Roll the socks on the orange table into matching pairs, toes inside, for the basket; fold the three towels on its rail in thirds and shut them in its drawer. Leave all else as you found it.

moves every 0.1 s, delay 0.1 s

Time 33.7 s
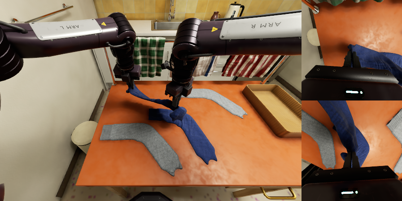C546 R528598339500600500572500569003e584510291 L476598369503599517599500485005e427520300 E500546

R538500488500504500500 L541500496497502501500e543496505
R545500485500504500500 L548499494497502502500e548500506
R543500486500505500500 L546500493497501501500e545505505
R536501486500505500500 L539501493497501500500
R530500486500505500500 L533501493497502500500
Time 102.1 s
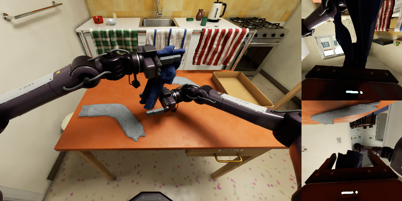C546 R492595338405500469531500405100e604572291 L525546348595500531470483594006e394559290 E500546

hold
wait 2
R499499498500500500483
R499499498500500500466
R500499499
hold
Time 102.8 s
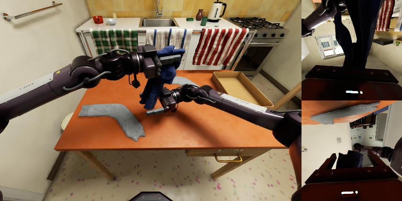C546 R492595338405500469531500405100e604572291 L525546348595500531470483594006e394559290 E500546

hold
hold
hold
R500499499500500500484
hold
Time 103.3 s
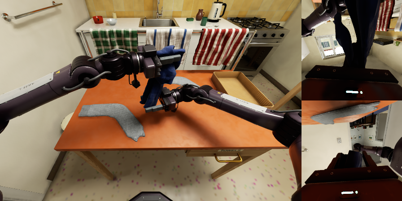C546 R492595338405500469531500405066e604572291 L525546348595500531470483594006e394559290 E500546

hold
hold
R500500498500500500483
hold
hold
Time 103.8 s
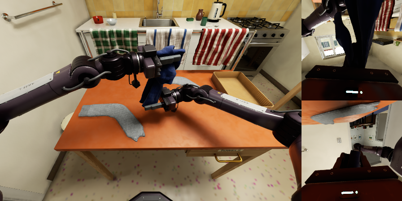C546 R492595338405500469531500405036e604572291 L525546348595500531470483594006e394559290 E500546

hold
R500499499500500500483
hold
hold
hold
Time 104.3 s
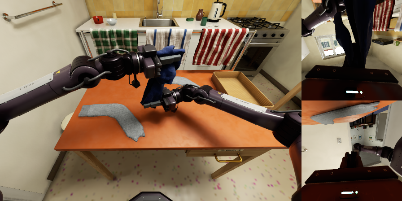C546 R493595338405500469531500405016e604572290 L525546348595500531470483594006e394559290 E500546

R500499499500500500492
R500499499500500500492
R499499499500500500495
hold
R500500499
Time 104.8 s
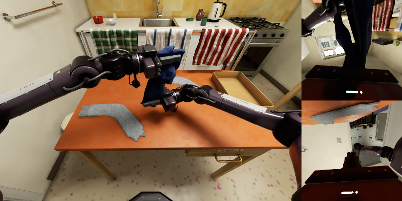C546 R492595338405500469531500405004e604572291 L525546348595500531470483594006e394559290 E500546

hold
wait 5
R502499500
R504499501
R508499503
R512499506
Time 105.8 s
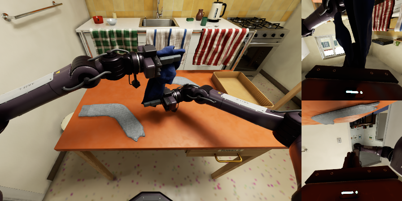C546 R493595338405500469531500405004e604572291 L525546348595500531470483594006e394559290 E500546

R516499508
R518499509
R521499511
R524499513
R526500514
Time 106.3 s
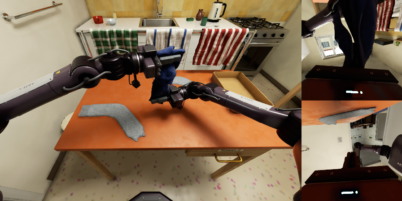C546 R502595344405500469531500405004e605569290 L525546348595500531470483594006e394559290 E500546

R524500513
R515499508
hold
hold
hold
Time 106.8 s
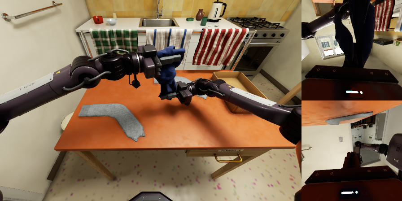C546 R512595349405500469531500405004e605567290 L525546348595500531470483594006e393559290 E500546

hold
hold
L500501499507500502500
L499502499515500504500
L499503499517500505500
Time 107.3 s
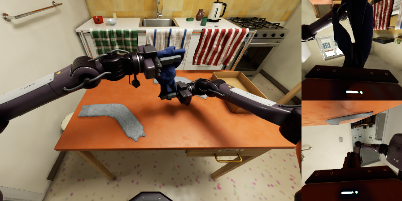C546 R512595349405500469531500405004e605567291 L525546348595500531470475592006e394559290 E500546

L499503499517500506500
L500502499518500506500e499495500
L500503498518500506500
R500499499 L500503498517500506500
L500503499517500505500
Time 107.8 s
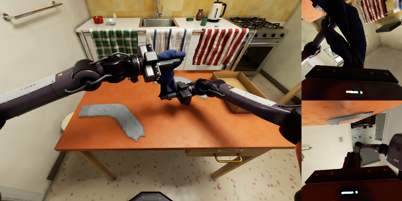C546 R512595349405500469531500405004e605567291 L525548348595500531475443578006e393558289 E500546

R500498499 L499502499518500505500
L499503499518500506500
L500503498517500506500
L500502499517499506500
L499503499518499506500e501496501
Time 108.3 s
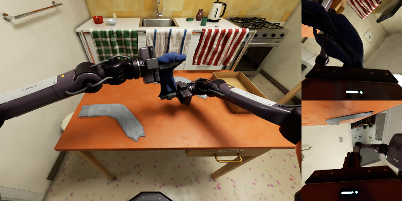C546 R512595349405500469531500405004e605567291 L525550348595500531482419555006e393557289 E500546

L499503498518500505500
L500502498517501505500
R500498499 L500503499517500506500
L500503499518500506500
L499503499518500506500
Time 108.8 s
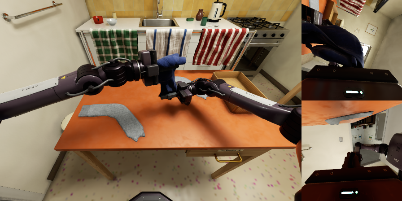C546 R512595349405500469531500405004e605567290 L525552348595500531492404525006e393555289 E500546

L499502499517500505500e501496501
L499503499517500505500
L500503499518500506500
L500503499517499506500
L500502498517499505500
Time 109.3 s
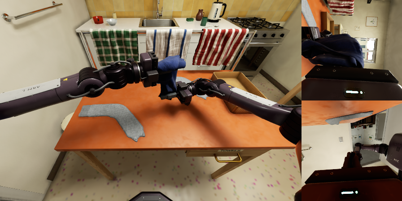C546 R512595349405500469531500405004e605567291 L525555349595500531502400492006e393554289 E500546

R500498498 L499502498518500505500
L499503499518500506500
L500503499517500506500e502496503
L500503498517500506500
L500503499518500506500
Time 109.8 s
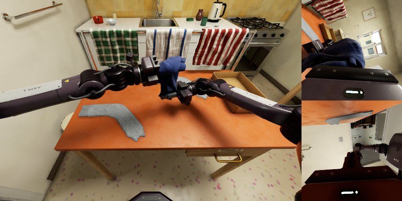C546 R512594349405500469531500405004e606567290 L525556348595500531513409460006e393552289 E500546

R500498499 L500503499517500505500
L499502498516500505500
L499501498510500503500
hold
hold
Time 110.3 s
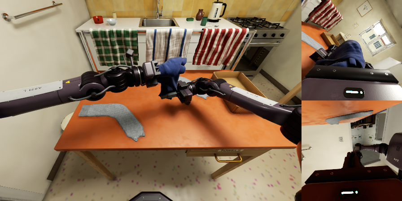C546 R512594349405500469531500405004e606567290 L525558348595499531519423439006e393552289 E500546

hold
L500499499
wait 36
R501499500501501501500 L499501499508500503500
R503499501 L499502499516500506500e501494501
R504499501 L500502499518500506500
R504499501 L500502499518500506500
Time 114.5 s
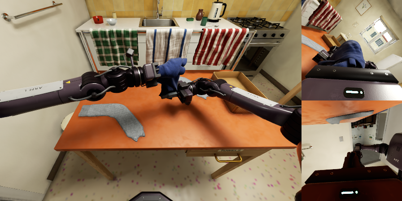C546 R513594350405500470530501405004e606567290 L525559348595500531523432431006e393551289 E500546

R503499501 L500503499518500506500
R503499500 L499502499518500506500
R502499500 L499502498518500506500
R502499500 L500502498518500505500
R502499500 L500502499518500505500
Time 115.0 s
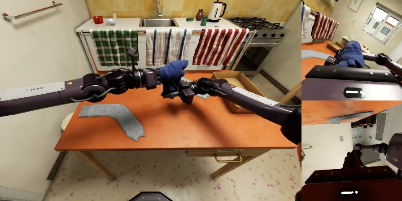C546 R515594351405500470530501405004e606567290 L525560348595500531529462412006e393549290 E500546

L499503499518500506500e503493502
R501499499499500500500 L499502499517500506500
L500502499517500506500
R500499499499500499500 L499502499518500506500
R500499499498500499500 L499503499518500506500
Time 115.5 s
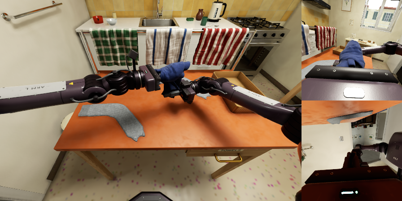C546 R516593351405499470530500405004e606566290 L525562348595500531531495405006e394546290 E500546

R500499499498500500500 L499502499518500505500
R500499498498500500500 L499501499518500505500
R500499498498500499500 L499502498518500506500
R500499499498500499500 L500503498518500506500
R500498499 L500502499518500506500
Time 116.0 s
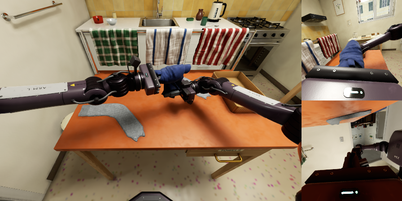C546 R516593351405500470530496405004e606566290 L525564348595500531529531409006e394545290 E500546

R500498499498500500500 L499502499517500506500
L499502499517500505500
R499499498498500500500 L500502498518500505500e504495503
R499499498498500499500 L499503499518500506500
R500499498498500499500 L499502499518500506500
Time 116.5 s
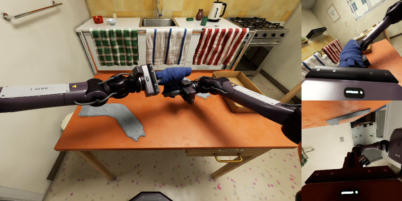C546 R516593351405499470530492405004e606566290 L525565348595500531524562425006e395544291 E500546

R500498498 L499503499518500506500
R500498498498500500500 L500502498518500506500
L500502498518500506500
R500498499498500499500 L499502499517500505500
R500498498498500499500 L499502499517500505500
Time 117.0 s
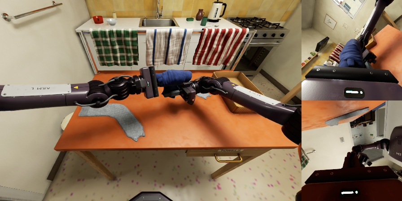C546 R516593351405499469530489405004e606566290 L525567348595501531516585450006e396542292 E500546

R500498498498500499500 L499503499518500506500
L500503498518500506500
R499498498498500500500 L500502498518500506500e505495503
L499502499518500506500
R500498498498500499500 L499502499516500505500e514481506
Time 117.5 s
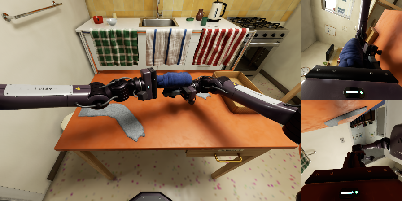C546 R516592350405500469530485406004e607566290 L525569348595500531506598481006e397540292 E500546

R500498498 L500501499510500503500
L500499499e507491503
hold
hold
hold
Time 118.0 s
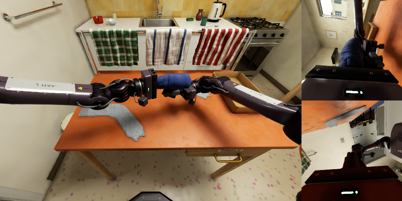C546 R516592350405500469530483406004e607566290 L525570348595500531501600497006e401534294 E500546

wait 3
L499499499
hold
R500499498500500500516
hold
R500499499499500500536
hold
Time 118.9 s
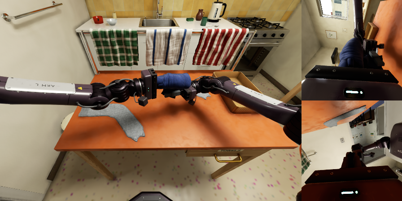C546 R516592350405500469530483406018e607566290 L525570349595500531501600496006e401534294 E500546

hold
hold
R500499498500500500520
hold
hold
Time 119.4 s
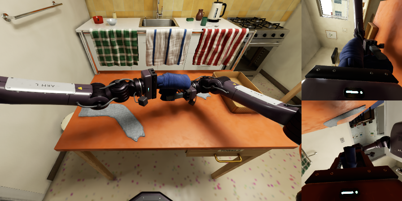C546 R516592350405500469530482406060e607566290 L525570348595500531501600496006e401534293 E500546

hold
R500499499501500500520
hold
R501498498500500500525
hold
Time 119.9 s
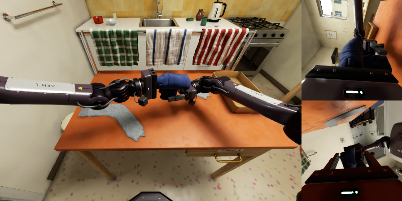C546 R516592350405500469530483406087e607566289 L525570348595500531501600496006e401534293 E500546

R502495497501500500500
R503490496503500501500
R504485496
R503481495499500500500
R503477495497500499500
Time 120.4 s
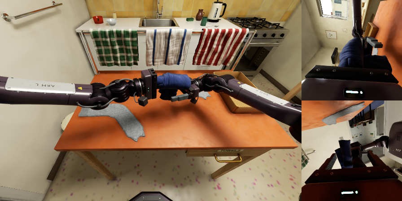C546 R518587349405499469530485406100e609565288 L525570348595500531501600496006e401534293 E500546

R502474495496500498500
R502473495496500499500
R502474495496500499500
R501479496497500499500
R500485497497500499500
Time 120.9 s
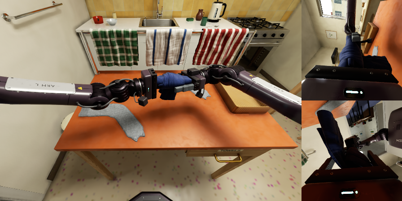C546 R519573347405500470530477407100e612562285 L525570349595500531501600496006e401534294 E500546

R500491498493500498497
R500496499488500496497
R499499499485500495500
R499499498484500495500
R499499498483500495497
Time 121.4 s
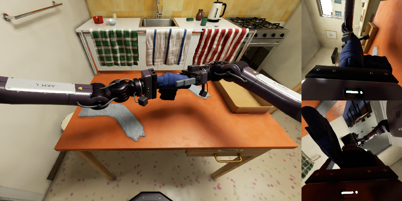C546 R520570347405500470528457414097e613562284 L525570349595500531501600496006e401534294 E500546

R499499499483500494500
R499499499484500494497
R500499499484500495500
R500500498483500495500
R499499498483500495500
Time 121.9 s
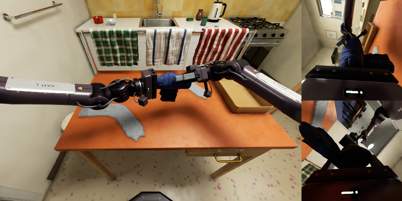C546 R520570347405499470522430432091e612563285 L525570349595500531501600496006e401534294 E500546

R499499499488500496500
R499500499495500498500
R499499498499500499497
R499499498500500500497
hold
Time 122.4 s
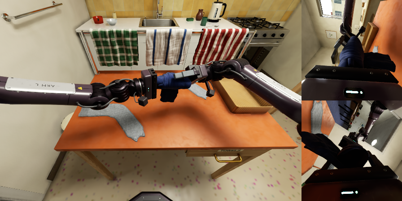C546 R520570347405500470518419444091e612564285 L525570349595500531501600496006e401534293 E500546

hold
hold
hold
hold
hold
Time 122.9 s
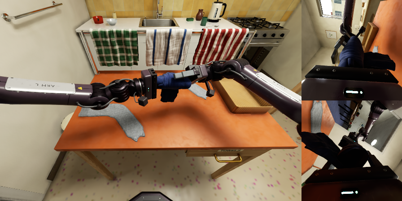C546 R520570347405499470518419444088e612564285 L525570349595500531501600496006e401534293 E500546

hold
R499499498
hold
hold
hold
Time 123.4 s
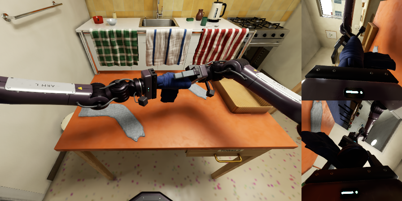C546 R520570346405499470518419444088e612564285 L525570349595500531501600496006e401534294 E500546

R499500499493499497500
R499500499486499495497
R498499499484499494500
R499499499484500494494
R499499498483500494500
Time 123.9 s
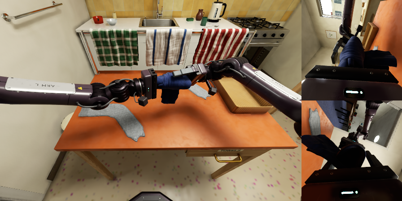C546 R519570347405500469513409461088e610563287 L525570349595500531501600496006e401534293 E500546

R499499498483500495492e493504506
R499499498484500495500
R500500498484500494500
R500499498484500494500
R499498498484500495495
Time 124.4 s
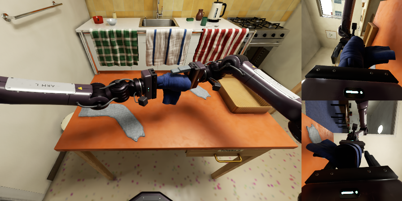C546 R520571346405500469502400492080e609565288 L525570348595500531501600496006e401534293 E500546

R499499499483500495500
R499500499483500494500
R499499498484500494500
R499499498484500495497
R499499498483500495500
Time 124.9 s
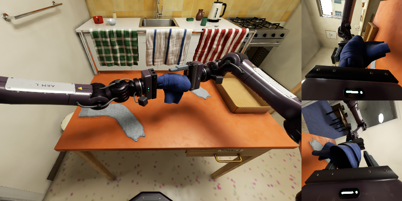C546 R520570347405500469492403524072e607566289 L525570348595500531501600496006e401534293 E500546

R499499498483500494500
R500499498484500494500
R500499498484500495496
R500499498483500495500e498499503
R500499499483500495500
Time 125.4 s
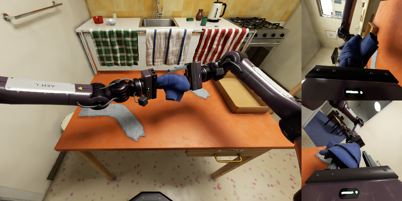C546 R520570347405500469483417553068e606567290 L525570348595500531501600496006e401534293 E500546

R500499499484500494500e499495502
R500499498484500494496
R501498498484500495500
R500499499483500495500e498496502
R500499499483500495500
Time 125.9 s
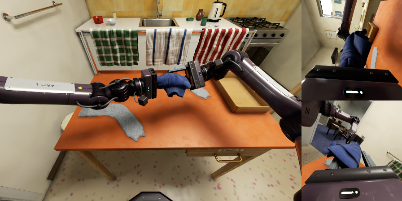C546 R521570347405500469475441577064e606567290 L525570349595500531501600496006e401534293 E500546

R501499498484500495496e501496502
R500499498484500494500
R500498498483500494500
R500499499483500495500e498497503
R500500499485500495500
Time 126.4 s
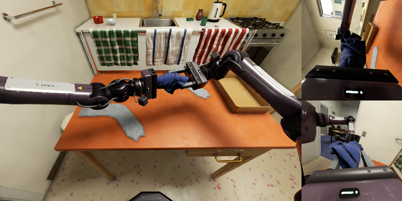C546 R521570347405500469470471591060e606566290 L525570349595500531501600496006e401534293 E500546

R500499498491500497500
R500498498497500499497
R499499498500500500497
R499499498500500500497
hold
